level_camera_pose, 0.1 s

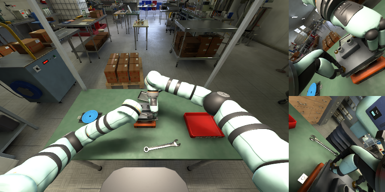R 55 478 301, 0 100 0, -4 0 -100, 5, tips 13 27 104, 14 51 105, 6 37 53. L -51 471 303, 2 100 2, 15 2 -99, 0, tips 13 -32 103, 14 -47 104, 6 -37 56. Base. Head 0 42. Camera 599, 0 73 69, 100 0 0
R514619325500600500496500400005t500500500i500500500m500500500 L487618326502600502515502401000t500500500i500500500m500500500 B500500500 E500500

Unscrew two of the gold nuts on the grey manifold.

R514620325500600500496500400000t501507498i500493498 L487619326501600501515501401000t500498500i499500500m499500501
